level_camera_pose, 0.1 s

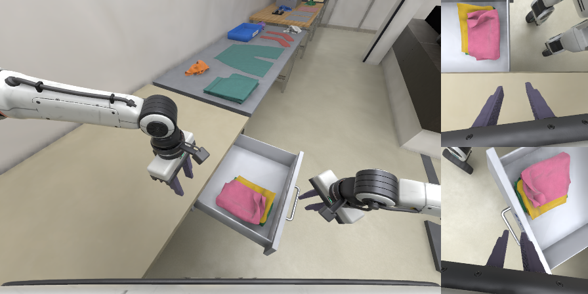R 297 551 214, -5 96 26, -43 -26 87, 27. L -110 449 233, 0 100 1, -35 1 -94, 50. Base. Head 0 50. Camera 1373, 0 77 64, 100 0 0
R574638303495596526457474587027 L472612308500600501465501406050 B500500500 E500500

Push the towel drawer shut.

R580640303490595529446470579026 L468611306500600500466500406052
